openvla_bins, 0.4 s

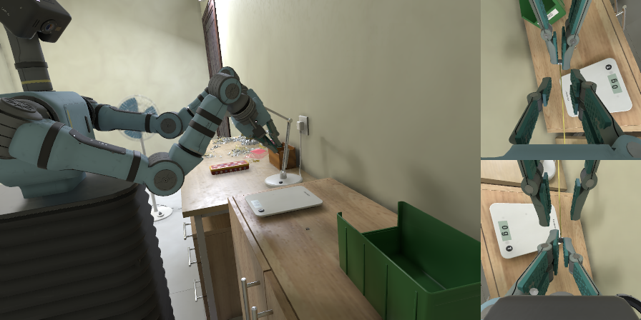R 93 -48 787, 56 50 67, 78 -60 -21, 6. L 85 -76 838, 53 80 -26, -78 59 22, 29. Camera 1195, -11 -96 -26

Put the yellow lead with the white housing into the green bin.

128 128 128 128 128 128 0 127 127 129 128 128 128 64
